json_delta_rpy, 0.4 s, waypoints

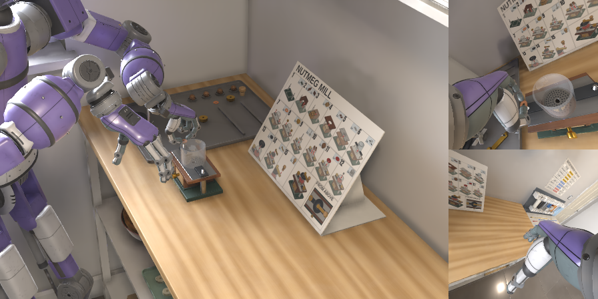R 457 -155 315, 0 0 -100, 100 0 0, 96, tips 15 -12 123, 21 106 124, 4 106 125, -13 107 122. L 345 289 89, 1 0 -100, -50 -87 0, 4, tips 17 -32 107, 19 -60 108, 6 -44 67, -10 -41 60. Base. Camera 1050 -1220 1120, -31 79 -54, 93 36 0

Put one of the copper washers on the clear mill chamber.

{"right": {"rotation": {"roll": 0.0, "pitch": -0.1, "yaw": 0.0}}, "left": {"position": {"x": 0.0, "y": 0.9, "z": -6.9}, "grip": 0.01, "thumb": {"thumb_x": 0.3, "thumb_y": -1.8, "thumb_z": -1.8}, "index": {"index_x": 0.5, "index_y": 3.3, "index_z": -1.7}, "middle": {"middle_x": 0.0, "middle_y": 0.0, "middle_z": 0.1}, "ring": {"ring_x": 0.0, "ring_y": 0.0, "ring_z": 0.1}}, "base": {"forward": 0.0, "left": -0.1, "turn_left": 0.0}}
